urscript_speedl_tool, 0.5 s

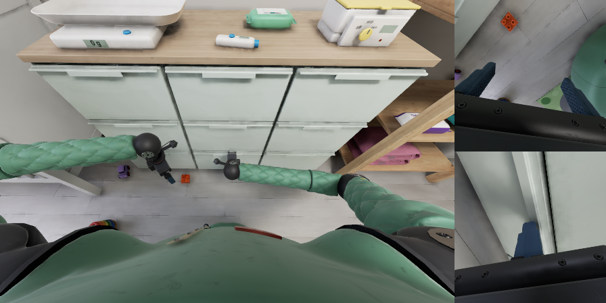R 32 796 475, 1 66 75, 1 -75 66, 0. L -274 643 306, 0 100 0, 57 0 -82, 110. Base. Head 0 56. Camera 1044, 1 84 54, 100 -1 0

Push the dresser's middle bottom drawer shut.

speedl(in_tool([-0.008, -0.014, -0.051, 0.02, 0.02, -0.01]), a=5) # right
rq_move(220) # right
speedl(in_tool([0.000, 0.000, 0.000, 0.00, 0.00, 0.00]), a=5) # left
rq_move(0) # left
set_base([0.000, 0.000, 0.000])
set_head([0.00, 0.00])
